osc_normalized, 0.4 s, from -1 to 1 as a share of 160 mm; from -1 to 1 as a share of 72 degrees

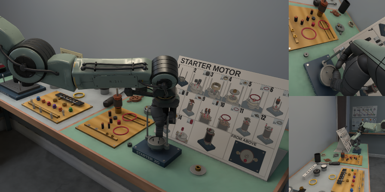R 720 123 64, 2 -14 -99, 2 99 -14, 1, tips 22 41 129, 24 68 131, 8 54 76, -13 52 68. Base. Camera 764 -689 580, -10 90 -42, 99 11 -1

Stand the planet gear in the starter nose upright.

[-0.005, -0.003, -0.037, -0.003, 0.022, 0.000, 1.00, 0.000, 0.000, 0.000, 0.000, 0.000, 0.000, 0.000, 0.000, 0.000, 0.000, 0.000, 0.000, 0.000, 0.000, 0.000]
